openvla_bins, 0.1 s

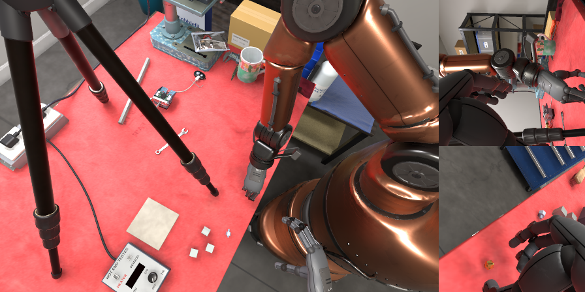R 104 124 692, -2 33 95, -33 89 -31, 32, tips 14 11 100, 14 72 103, 4 39 81, -9 34 55. L 140 207 477, -59 -16 79, -27 96 0, 81, tips 13 10 103, 18 -89 104, 3 -89 105, -11 -90 102. Camera 1466, 6 -41 -91

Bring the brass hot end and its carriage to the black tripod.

128 128 128 128 128 128 255 127 126 127 128 128 128 128 134 128 128 128 128 128 128 128 128 128 128 255 128 128 128 128 128 128 128 128 128 128 128 128
